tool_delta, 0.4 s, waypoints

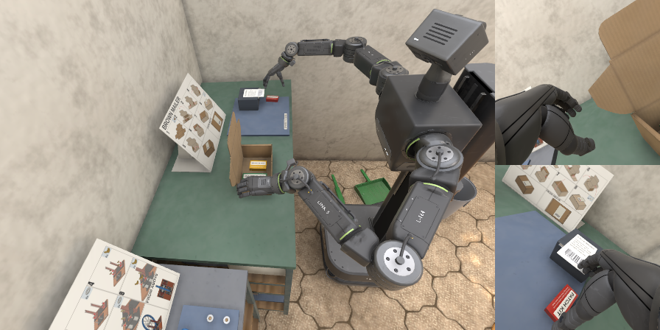R 75 733 1212, 0 98 -18, -100 0 0, 81, tips 13 -10 103, 17 88 104, 3 89 105, -11 90 103, -23 86 87. L -61 675 484, -43 87 24, 90 44 0, 44, tips 12 -11 105, 18 -68 106, 4 -68 106, -10 -68 103, -23 -70 91. Base. Camera 844, -7 75 66, 100 10 0

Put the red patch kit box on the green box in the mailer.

R478496497499499507500t500501500i500500500m500500500r500500500l500501500 L500500500500500500501t500500500i500500500m500500500r500500500l500500500 B500500500
